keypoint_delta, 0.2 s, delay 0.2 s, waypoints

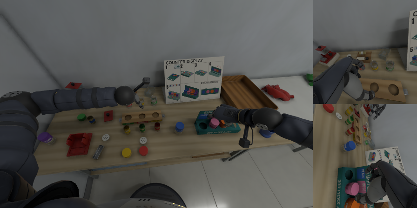R 310 505 323, 23 92 32, -81 0 58, 46, tips 15 5 125, 15 89 125, 6 44 74, -10 41 65, -21 39 58. L -101 481 430, 31 93 18, 55 -2 -84, 47, tips 15 -4 124, 15 -89 125, 6 -43 74, -10 -40 66, -22 -39 59. Base. Camera 657, 0 76 65, 100 0 0

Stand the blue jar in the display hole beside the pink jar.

R408500507500499507486499501t500499500i500501500m500499500r500499501l501500500 L499501502503500496498500503t500500500i500500500m500500500r500500499l501500499 B500500501
